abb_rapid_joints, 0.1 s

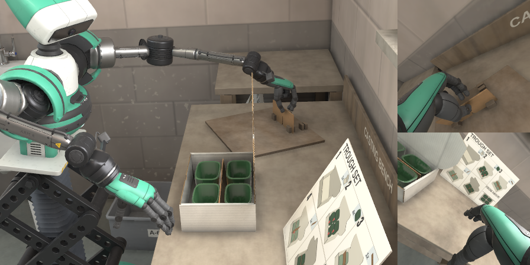R joints 42 127 -52 122 110 -28 2, 385 -474 164, 0 0 -100, 100 0 0, 96, tips 15 -12 123, 21 106 124, 4 106 125, -13 107 122, -28 104 102. L joints 90 34 -87 50 53 -53 52, 747 335 87, 9 4 -99, -91 -40 -10, 15, tips 15 -33 125, 24 -64 125, 7 -63 126, -10 -40 66, -21 -39 60. Torso joints 229. Base. Camera 634 -1414 832, -11 90 -43, 99 9 -6
T_ROB_R: MoveAbsJ [42.3,127.2,-52.4,122.1,109.8,-28.3,2.1], vmax, fine, tool0;
T_ROB_R: g_MoveTo 96.0;
T_ROB_R: Set_thumb [15.0,-12.0,123.1];
T_ROB_R: Set_index [21.1,105.6,124.2];
T_ROB_R: Set_middle [4.0,106.3,125.3];
T_ROB_R: Set_ring [-12.5,106.7,121.6];
T_ROB_R: Set_little [-28.1,104.4,102.2];
T_ROB_L: MoveAbsJ [89.5,34.3,-87.2,50.2,53.1,-53.1,52.2], vmax, fine, tool0;
T_ROB_L: g_MoveTo 15.3;
T_ROB_L: Set_thumb [14.5,-32.9,124.9];
T_ROB_L: Set_index [23.9,-63.6,125.3];
T_ROB_L: Set_middle [6.6,-62.7,125.6];
T_ROB_L: Set_ring [-9.6,-39.9,65.8];
T_ROB_L: Set_little [-21.3,-38.7,59.7];
Set_torso [228.9];
Set_base [0.0,0.0,0.0];

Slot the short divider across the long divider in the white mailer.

T_ROB_R: MoveAbsJ [42.2,127.1,-52.4,122.1,109.7,-28.2,2.1], vmax, fine, tool0;
T_ROB_L: MoveAbsJ [89.3,34.0,-88.3,49.7,53.3,-52.0,52.8], vmax, fine, tool0;
T_ROB_L: g_MoveTo 4.6;
T_ROB_L: Set_thumb [14.5,-39.9,124.9];
T_ROB_L: Set_index [23.9,-58.6,125.3];
T_ROB_L: Set_middle [6.6,-56.7,125.6];
T_ROB_L: Set_ring [-9.6,-39.9,65.3];
T_ROB_L: Set_little [-20.8,-38.8,59.1];
